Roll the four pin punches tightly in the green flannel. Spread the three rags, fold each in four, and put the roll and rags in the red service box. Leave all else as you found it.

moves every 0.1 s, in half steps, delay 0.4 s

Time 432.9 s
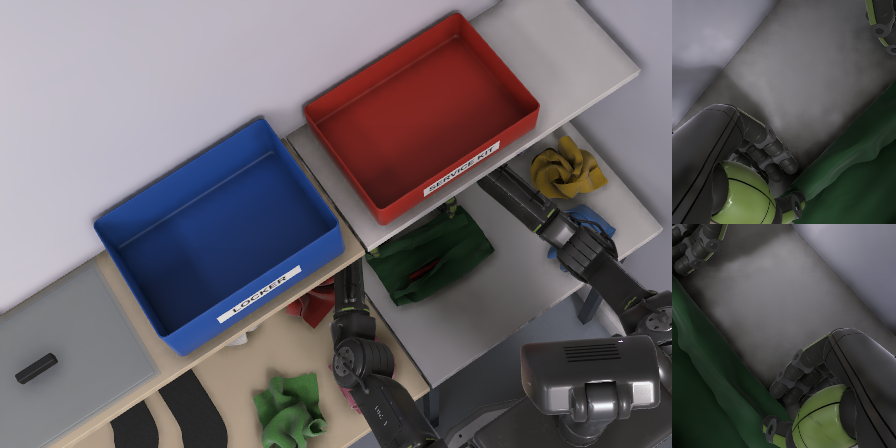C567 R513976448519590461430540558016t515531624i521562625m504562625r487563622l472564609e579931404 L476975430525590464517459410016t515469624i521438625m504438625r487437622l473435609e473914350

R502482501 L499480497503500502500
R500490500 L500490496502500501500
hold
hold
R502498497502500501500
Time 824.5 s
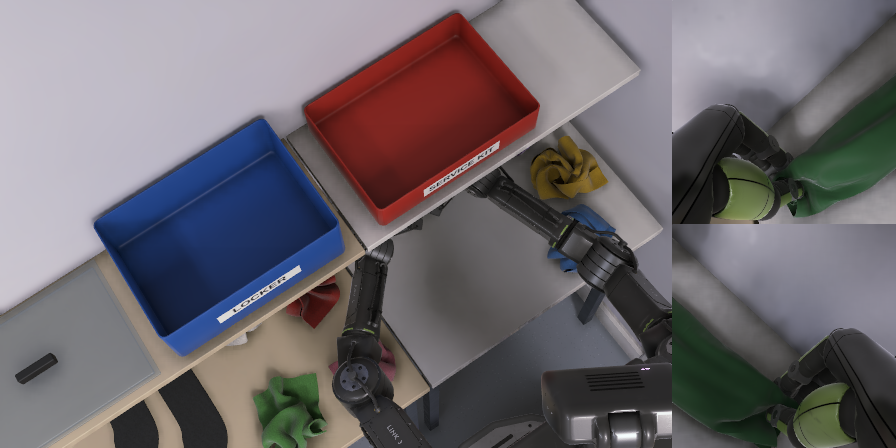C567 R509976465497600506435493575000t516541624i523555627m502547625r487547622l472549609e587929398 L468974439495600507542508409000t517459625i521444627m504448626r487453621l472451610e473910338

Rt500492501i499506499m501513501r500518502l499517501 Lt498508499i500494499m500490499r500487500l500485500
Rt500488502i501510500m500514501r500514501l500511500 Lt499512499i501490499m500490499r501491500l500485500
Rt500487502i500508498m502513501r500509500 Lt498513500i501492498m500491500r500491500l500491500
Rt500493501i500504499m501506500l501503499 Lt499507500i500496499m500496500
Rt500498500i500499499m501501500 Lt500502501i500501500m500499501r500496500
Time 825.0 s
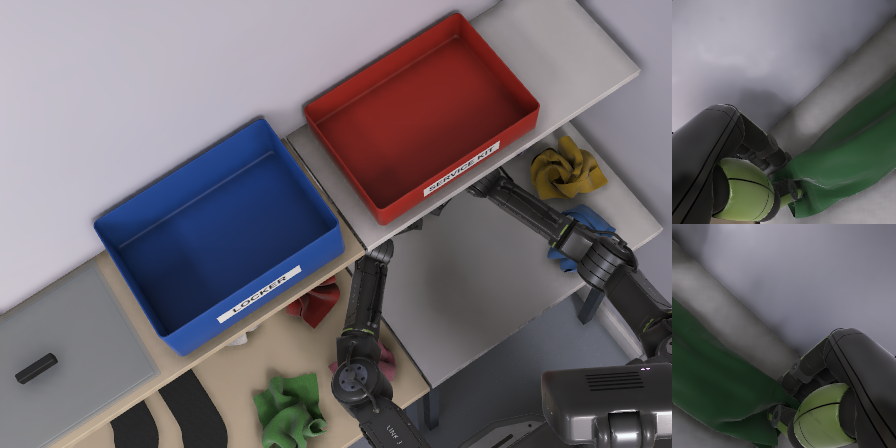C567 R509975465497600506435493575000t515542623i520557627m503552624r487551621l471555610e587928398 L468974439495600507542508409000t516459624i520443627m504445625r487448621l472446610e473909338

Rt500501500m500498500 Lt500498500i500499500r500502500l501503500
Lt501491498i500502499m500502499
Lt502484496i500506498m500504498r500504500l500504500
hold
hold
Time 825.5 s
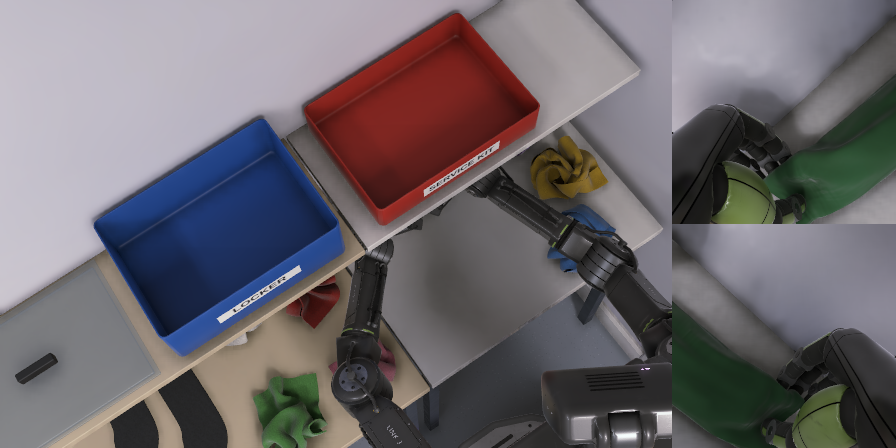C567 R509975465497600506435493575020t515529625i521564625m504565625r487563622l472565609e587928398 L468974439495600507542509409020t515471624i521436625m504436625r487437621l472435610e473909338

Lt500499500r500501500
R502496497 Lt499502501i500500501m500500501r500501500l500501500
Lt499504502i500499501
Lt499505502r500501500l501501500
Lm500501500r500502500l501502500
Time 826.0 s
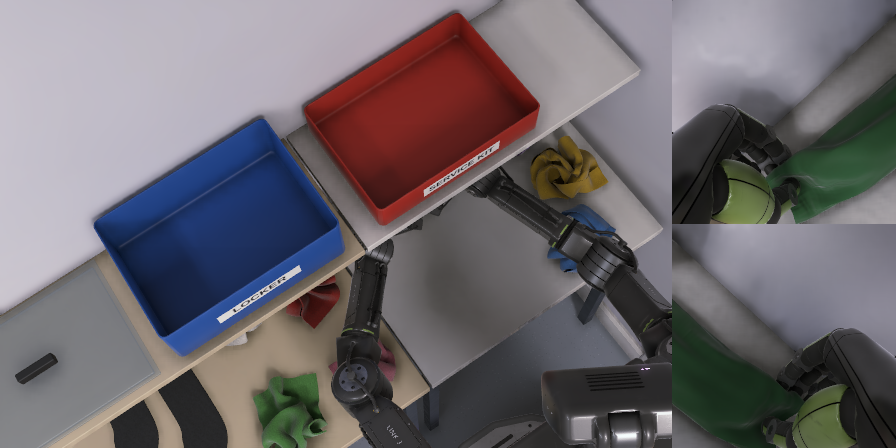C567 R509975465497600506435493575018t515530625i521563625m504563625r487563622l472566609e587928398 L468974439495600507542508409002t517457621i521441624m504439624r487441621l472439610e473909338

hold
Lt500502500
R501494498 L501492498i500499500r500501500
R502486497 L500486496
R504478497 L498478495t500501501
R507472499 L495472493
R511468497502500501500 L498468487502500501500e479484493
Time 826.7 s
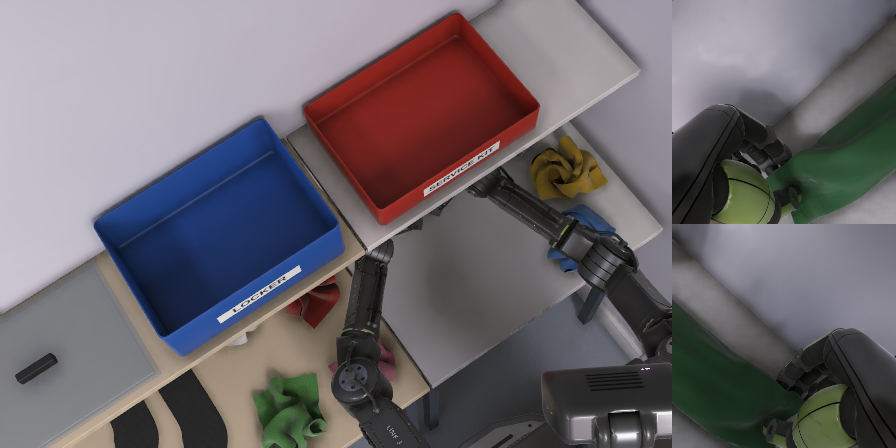C567 R509975465497600506435493575018t515530625i521563625m504563625r487563622l472566609e587929398 L468974439495600507542508409008t515462623i521440625m504440625r487443621l473442610e473909338

R517468491 L498468478502502501500
R525468484504502505500 L500470470504504500500t500505500i500498501m500497501r500492500l500494500
R533468477507504508500 L503472458508508502500
R543472469507504508500 L508474445510510503500t500505500l500494500
R549472461509504509500 L511476435512510502500m500499500
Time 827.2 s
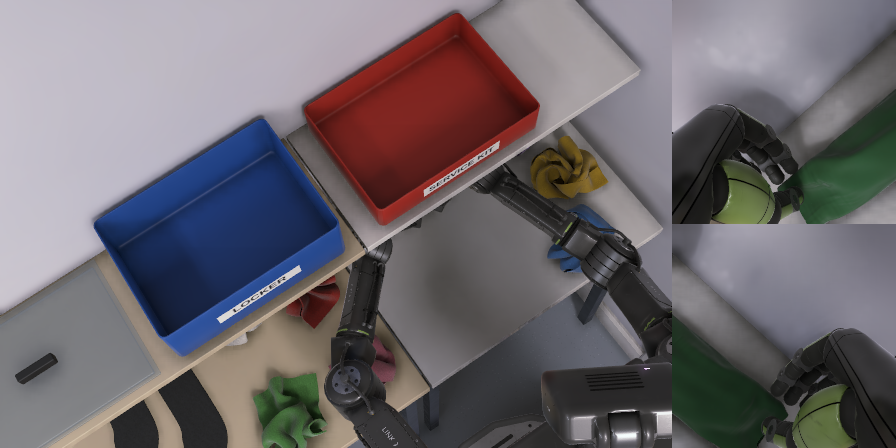C567 R510970466497600507435493575018t515530625i521563625m504563625r487563622l472566609e589928399 L467968438495600508542509410010t515464624i521439625m504440625r487444621l473442610e469907337

R553476454510506510500 L516480431512510502500
R552478451511506509500e570522473 L519482428512508502500e458504435
R552482449509506508500e567518471 L522486428511506504500
R551486446509508508500e562518466 L523486430510504503500
R547490444508508507500 L526488432510502503500
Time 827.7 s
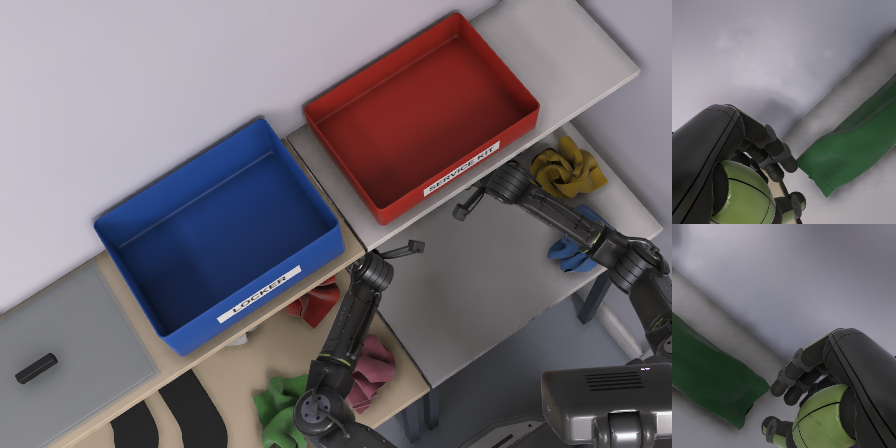C567 R520962459490599513438484577018t515530625i521563625m504563625r487563622l472566609e604934396 L468961426493598516535517408017t515469624i521437626m504437626r487436621l473435610e455907323

R547488444509506505500 L527488431511500504500
R542490450509506505500 L524490438510500503500
R533492461507506504500 L517492452506500501500
R521496475 L512496470504500500500
hold
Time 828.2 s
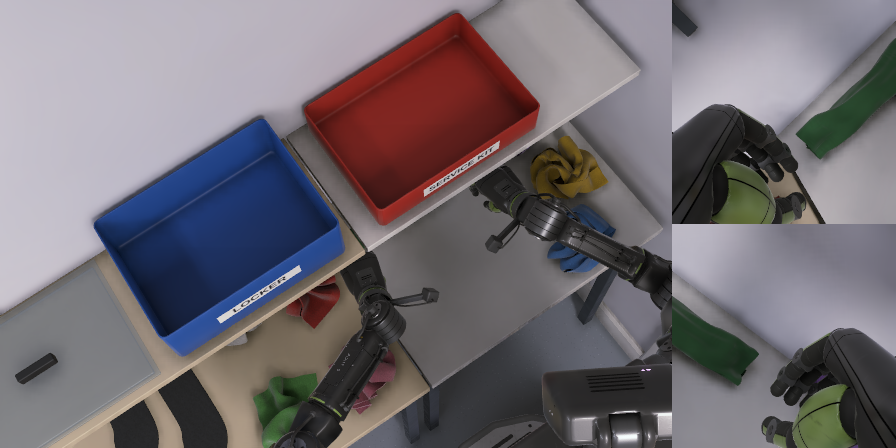C567 R534957445483596523445471579018t515530625i521563625m504563625r487563622l472566609e623940386 L474957407491596527529529409018t515470624i521437626m504437625r487436621l473435610e446909306

R501498498500500500500
L500498500
hold
B496500500
B483500500
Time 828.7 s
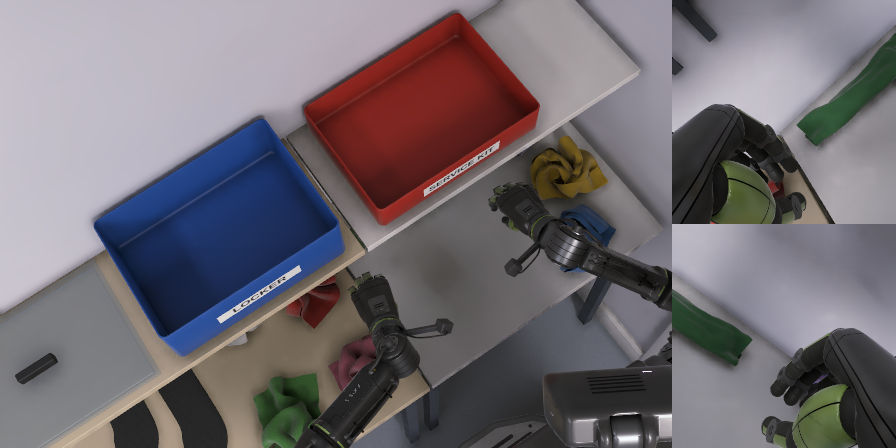C567 R542956437482594529449466579018t515530625i521563625m504563625r487563622l472566609e632942380 L479956396489594533529535411018t515470624i521437626m504437625r487436621l473435610e444912297

B469500500
B463500500
B468500500
B482500500
hold
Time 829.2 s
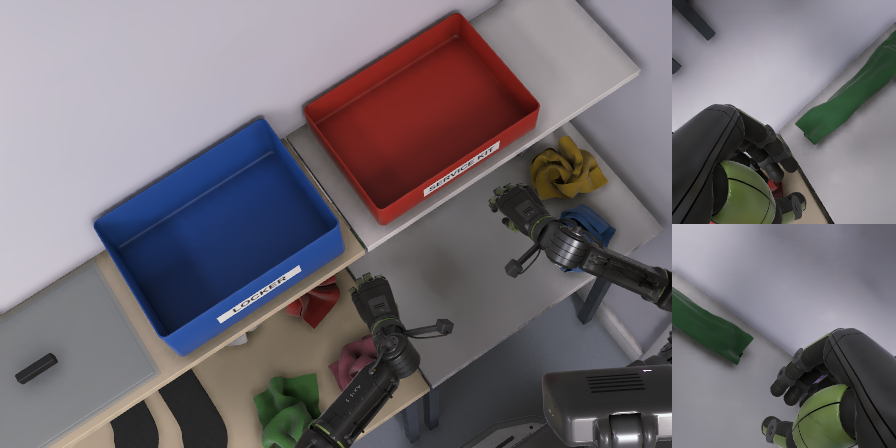C567 R542957436482594528449466579018t515530625i521563625m504563625r487563622l472566609e634942377 L480957395490594532529534411018t515470624i521437626m504437625r487436621l473435610e446912295

hold
hold
hold
hold
hold
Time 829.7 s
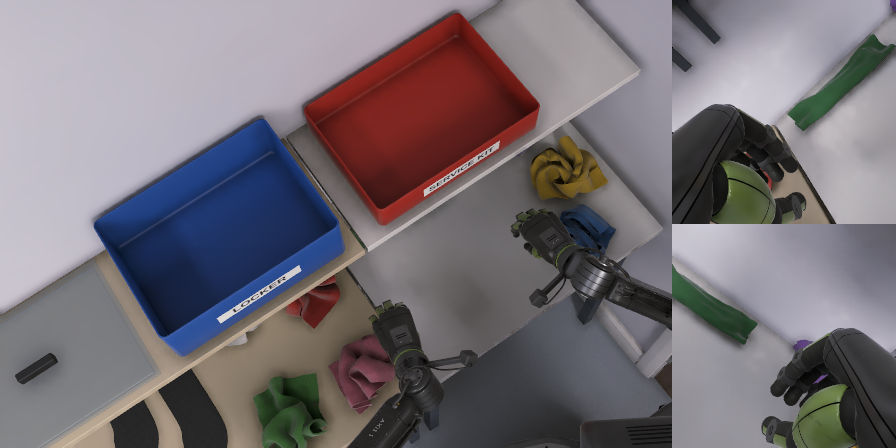C567 R551955422481594529449465579018t515530625i521563625m504563625r487563622l472566609e641942366 L488955382489594533529535411018t515470624i521437626m504437625r487436621l473435610e453912284

hold
hold
hold
hold
Re491512488
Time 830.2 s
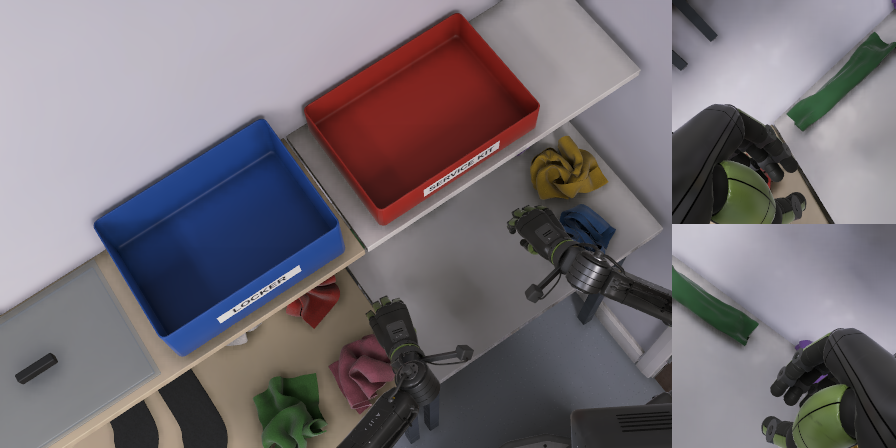C567 R550956424481594529449466579018t515530625i521563625m504563625r487563622l472566609e641942367 L487956384489594533529535411018t515470624i521437626m504437625r487436621l473435610e453912284

Re475528470
Re465536460
Re459536459
Re455534457
Re466524467
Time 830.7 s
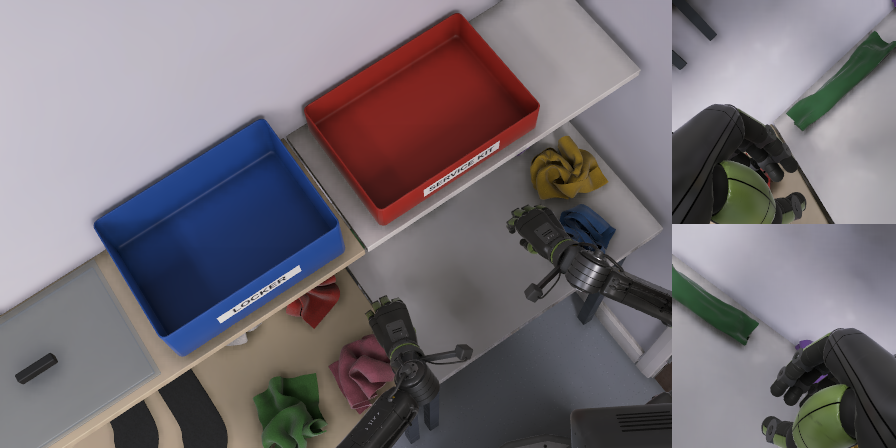C567 R550956424482594529449466579018t515530625i521563625m504563625r487563622l472566609e640943366 L487956384489594533529534411018t515470624i521437626m504437625r487436621l473435610e453912284

hold
hold
R503498499
hold
hold
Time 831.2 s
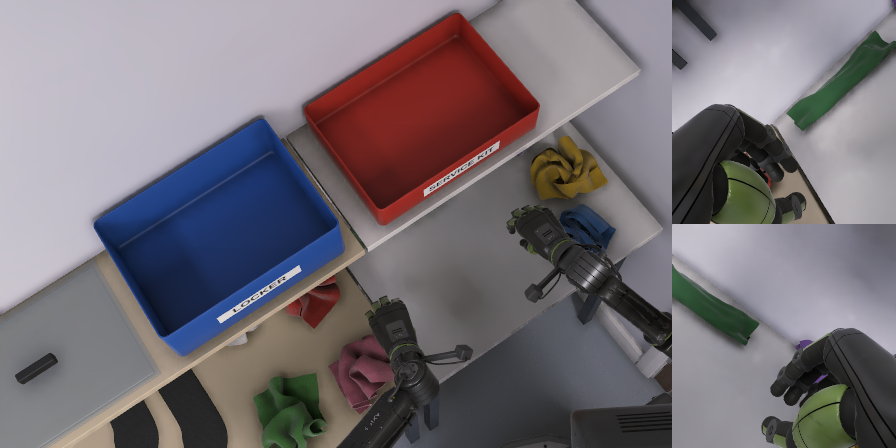C567 R550956424481594529449466579018t515530625i521563625m504563625r487563622l472566609e630952355 L487956384489594533529534411018t515470624i521437626m504437625r487436621l473435610e453912284

R518494496500504500500t500491500i500509500m500509500r500510500l500509500
R539492496498508499500
R561488497498510499500m500508500
R577484497498514499500
R586484498497516498500
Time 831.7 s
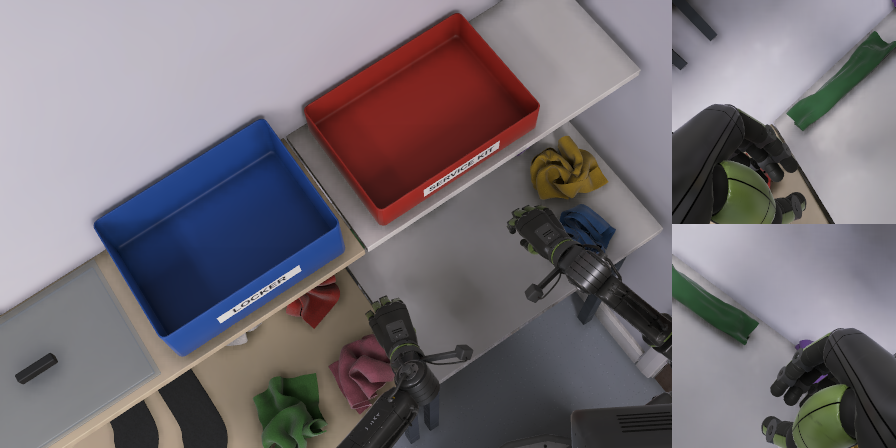C567 R550956424482594529449466579018t515530625i521563625m504563625r487563622l472566609e629952355 L487956384489594533529535411018t515470624i521437626m504437625r487436621l473435610e453912284

R585486500497516498500
R582492500497514498500
R582496500495512497500
R584500501495512497500
R581504502495512497500
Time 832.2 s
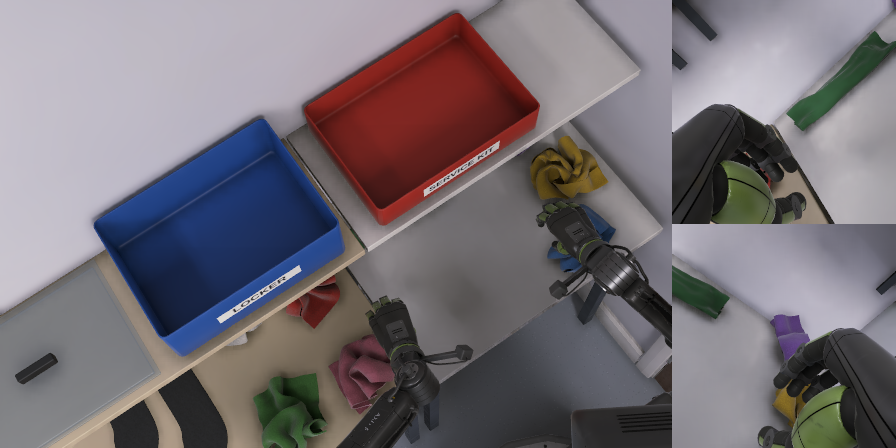C567 R567953424486595529458468585036t515522625i521572625m504573626r487573622l472575609e640951351 L487956384489594533529535411018t515470624i521437626m504437625r487436621l473435610e453912284

R567506503495508497500
R547504501497506498500
R523500499
R505498498
hold
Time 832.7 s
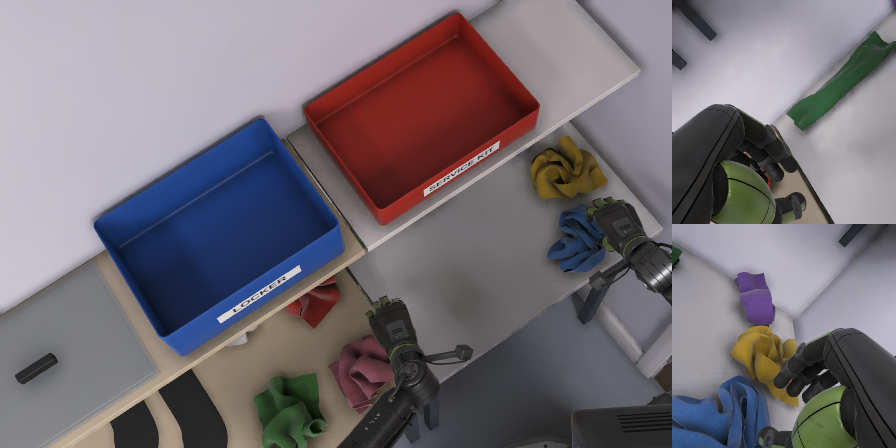C567 R591953425491596526468473591036t515522625i521572625m504573626r487573622l472575609e653947344 L487956384489594533529535411018t515470624i521437626m504437625r487436621l473435610e453912284

hold
hold
R491502488503496502500t500507500i500495500m500495500r500494500l500495500
R480506478505490503500
R468510466509486505500i500495500m500495500l501495500
R460514461513482505500t500504500i500495500m500494500r500495500l501495500
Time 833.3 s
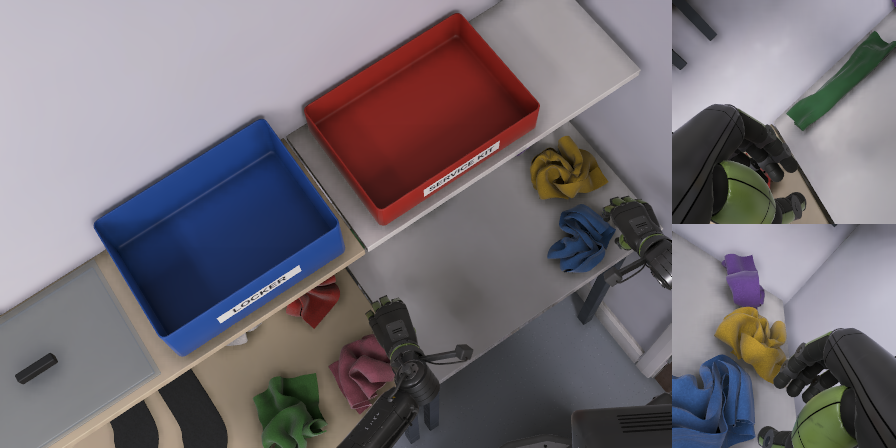C567 R597954425492597525470474592036t515522625i521572625m504573626r487573622l472575609e657945342 L487956384489594533529534411018t515470624i521437626m504437625r487436621l473435610e453912284

R456520459513480505500t500503499i500499500m500499500
R458524460510482506500t501515495i500493498m500496498l500497500
R460528464509484505500t500505498i500497499m500498499
R465532469509486505500t501512496i500493498m500495498
R474532476507490504500t502515495i500491498m500494499
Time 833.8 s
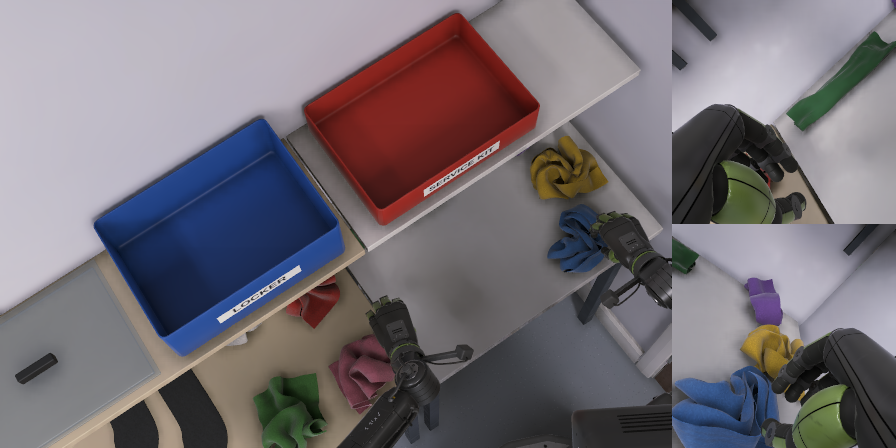C567 R589957418486594531461466585021t515529625i521565625m504565626r487566622l473568609e657947335 L487956384489594533529535411018t515470624i521437626m504437625r487436621l473435610e453912284

R484526484503494502500t502516494i500491497
R491512492502496501500t499492503i500504501m500502501
Rt499483505i500506502m500505502
Rt499484505
R501498498m500502501
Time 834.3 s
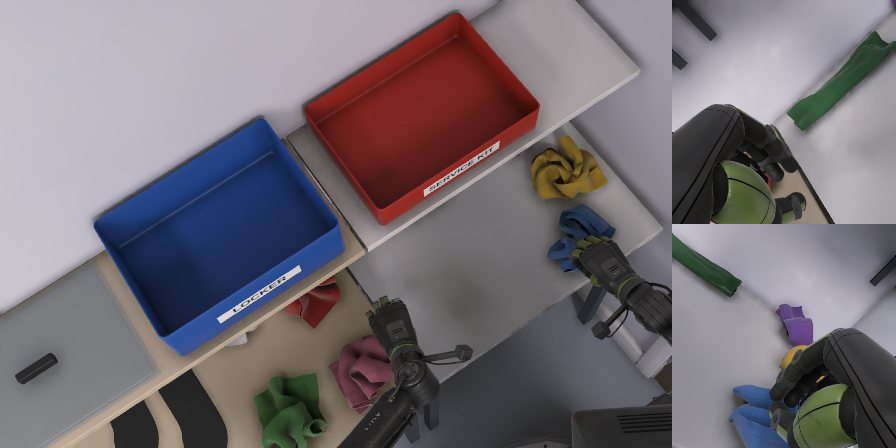C567 R580965410478591535452458577000t516546619i521557623m504559623r487564622l472566609e656948324 L487956384489594533529535411018t515470624i521437626m504437625r487436621l473435610e453912284

hold
hold
R501502498
R501508498
R501512498
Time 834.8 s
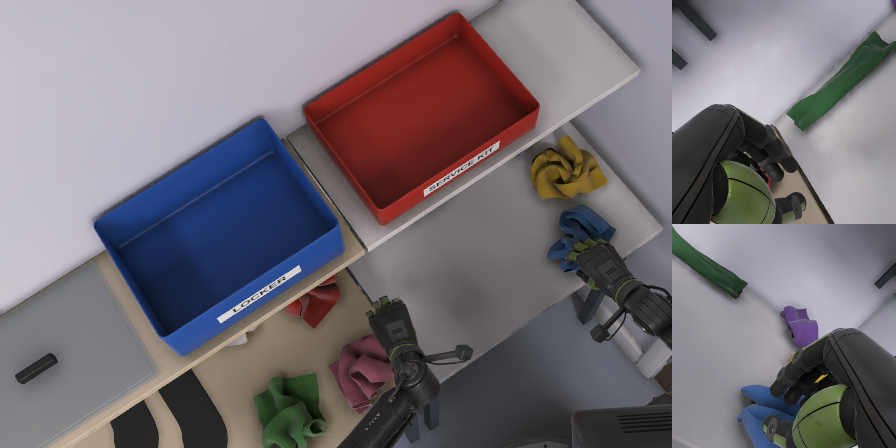C567 R579966410477591536451458576017t515531624i521562625m504563625r487564622l472566609e656948323 L487956384489594533529535411018t515470624i521437626m504437625r487436621l473435610e453912284

R500514500
R500516500
R501518498
R499518497
R499516497
R500512500
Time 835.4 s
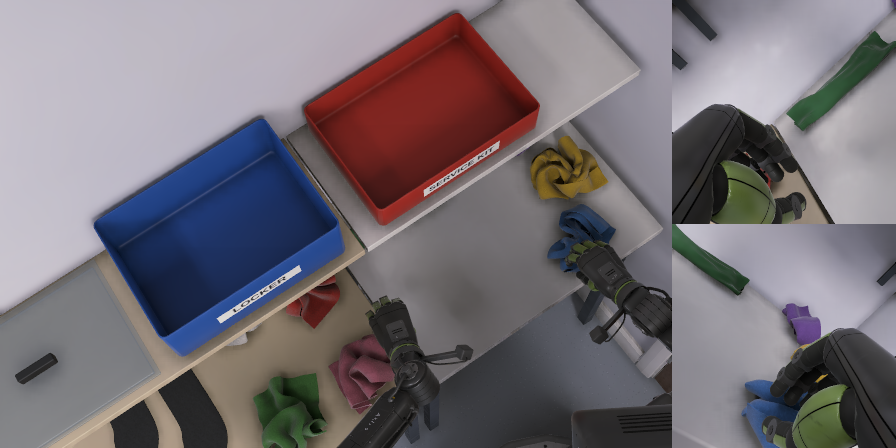C567 R579969410477591536451458576017t515531624i521562625m504563625r487564622l472566609e655948322 L487956384489594533529535411018t515470624i521437626m504437625r487436621l473435610e453912284

R500508500
hold
hold
hold
hold
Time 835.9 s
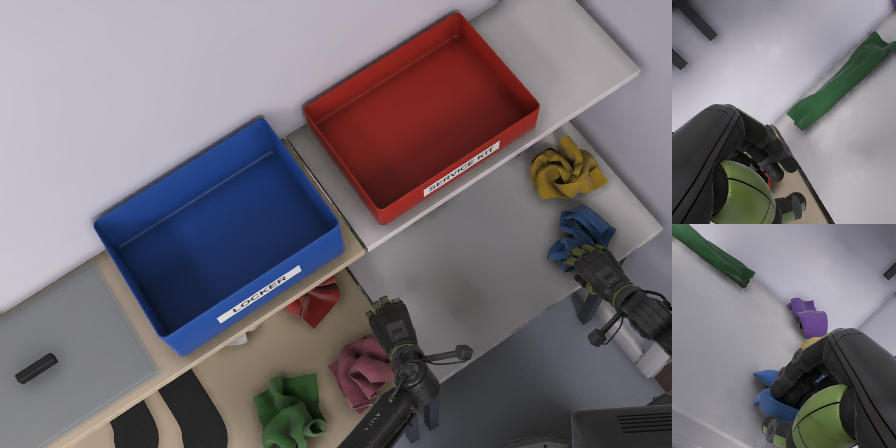C567 R579973410477591535451458576017t515531624i521562625m504563625r487564622l472566609e655949321 L487956384489594533529535411018t515470624i521437626m504437625r487436621l473435610e453912284

R502504501
R501510503501500498500
hold
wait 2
Rt500505500i500496500m500495500r500494500l500495500
hold
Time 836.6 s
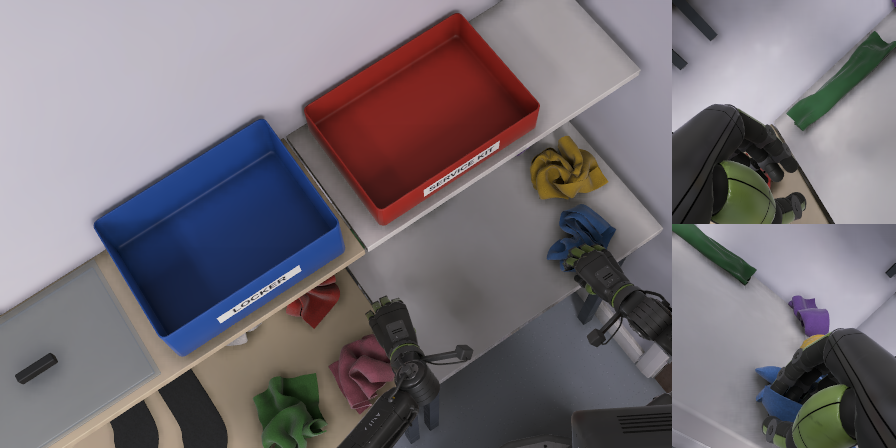C567 R579976410477591536451458576017t515531624i521562625m504563625r487564622l473566609e654949321 L487956384489594533529535411018t515470624i521437626m504437625r487436621l473435610e453912284

Rt500505500i500496500m500495500r500494500l500495500
Rt500504500i500495500m500495500r500494500l500495500
Rt500504500m500495500r500494500l500495500
Rt500504500i500495500m500495500r500494500l500495500
Rt500504500i500495500m500494500r500494500l500495500
Rt500504500i500495500m500494500r500494500l500495500
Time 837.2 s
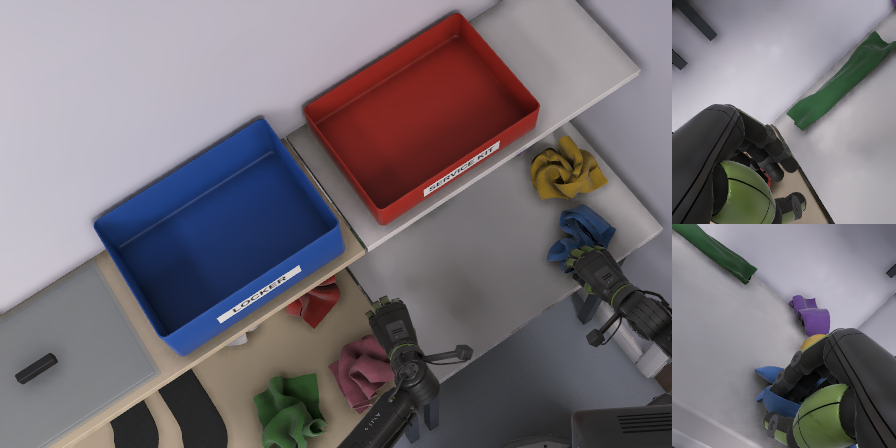C567 R579976411478591536451458576010t515535624i521559625m504559625r487559622l472561609e654949321 L487956384489594533529535411018t515470624i521437626m504437625r487436621l473435610e453912284

Rt500506500i500494499m500494499l500495500
Rt500507499i500493498m500495499l500496500
Rt500506499i499497499m500498499
Rt502515494i498491497m501495497
Rt503526489i498486495m501492496
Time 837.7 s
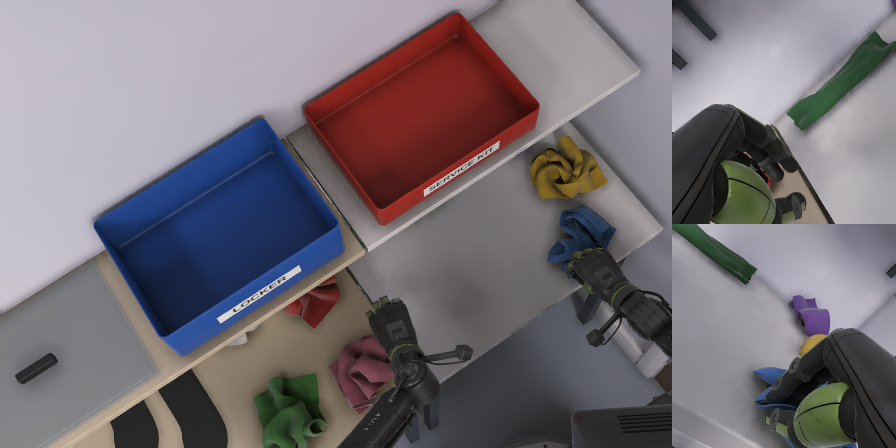C567 R579976411478591536451458576000t515538625i521553626m504551626r487549622l472553609e654949321 L487956384489594533529535411018t515470624i521437626m504437625r487436621l473435610e453912284

Rt504532484i498482492m501490494
Rm501490495
hold
Rt504529486m501489495
Rt504529486
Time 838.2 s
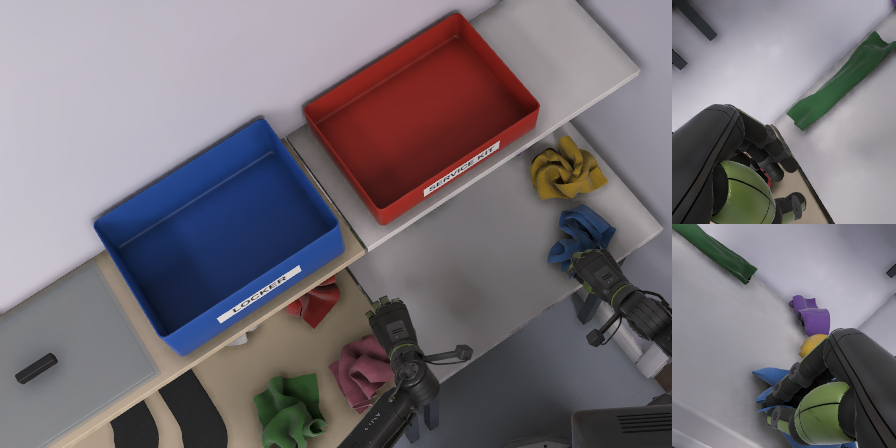C567 R579976411478591536451458576000t514539625i521552626m504550626r487547622l472549609e654949321 L487956384489594533529535411018t515470624i521437626m504437625r487436621l473435610e453912284

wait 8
R497492498
R494486499502500501500
R490478497504500505500
R489472496506500506500
R487470495507500504500
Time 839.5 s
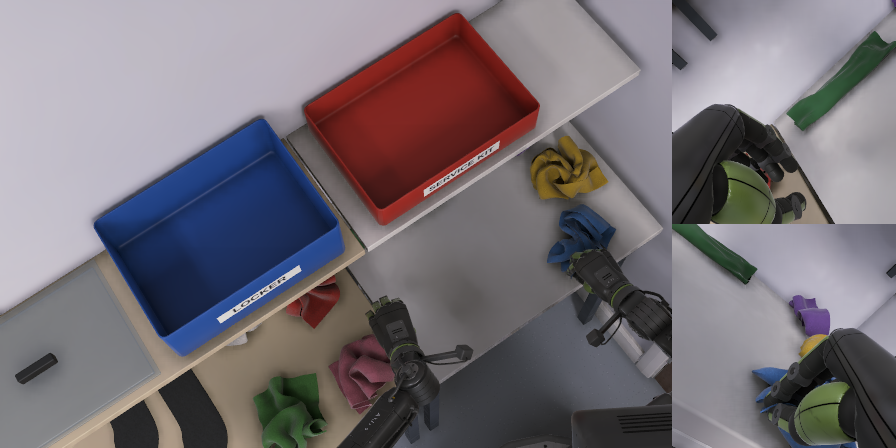C567 R579976411478591536451458576000t514542624i523549625m505551627r487547622l472549609e654949321 L487956384489594533529535411018t515470624i521437626m504437625r487436621l473435610e453912284

R486468497507500504500
R481466496506500506500
R476462494508500507500
R473456492510500506500
R469454490512500507500
